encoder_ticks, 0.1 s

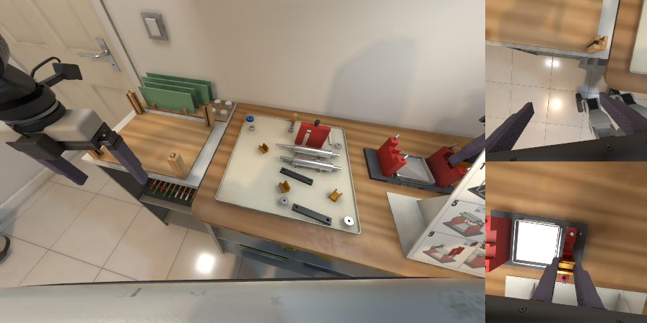R joints 106 74 -112 57 -83 86 -2, 432 -645 106, 2 -1 -100, -27 -96 0, 29. L joints 98 70 -84 126 100 -99 57, 348 292 168, 0 0 -100, 0 -100 0, 128. Torso joints 391. Base. Camera 142 2 492, 61 -1 -79, -2 -100 0
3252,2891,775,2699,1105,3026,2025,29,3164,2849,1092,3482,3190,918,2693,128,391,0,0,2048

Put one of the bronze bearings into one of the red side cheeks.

3238,2890,776,2697,1113,2999,2024,0,3166,2841,1093,3477,3192,915,2695,128,390,0,0,2048
